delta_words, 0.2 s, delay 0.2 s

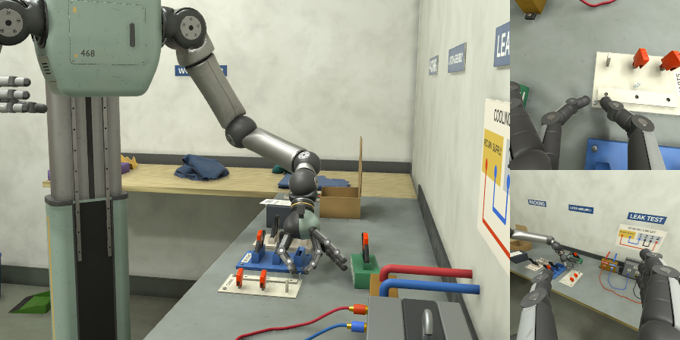R -421 42 1084, 99 7 14, 15 -20 -97, 126, tips 0 -75 145, 23 74 147, 0 74 147, -23 74 147. L 111 443 1330, -8 76 -64, -98 6 18, 14, tips 0 17 145, 23 -103 129, 0 -15 146, -23 -103 129. Base. Camera 477, 0 15 99, 100 0 0

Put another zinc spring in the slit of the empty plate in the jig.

R right 0 L down 11 tipaway 0 open 1t500500500i500500500m500500500r500499500 B500500500
